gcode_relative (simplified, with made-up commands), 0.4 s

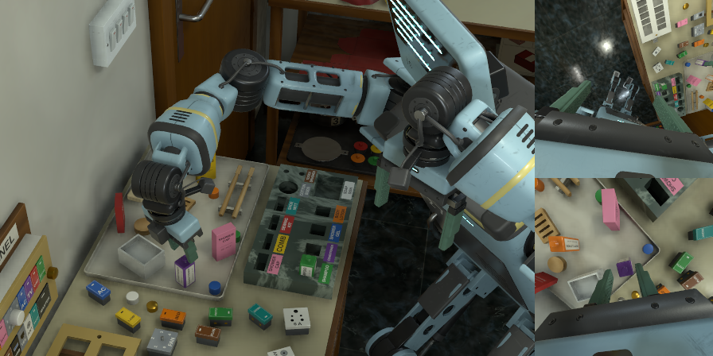R 578 -253 95, -24 -6 -97, -26 97 0, 39. L 399 159 434, 0 -1 -100, 21 -98 1, 110. Base. Camera 1053 807 1255, -40 -65 -64, -86 51 3

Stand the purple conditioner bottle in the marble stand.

T1 G91 G1 X-1.4 Y0.0 Z-11.8 A0.0 B0.0 C0.5 S42.4
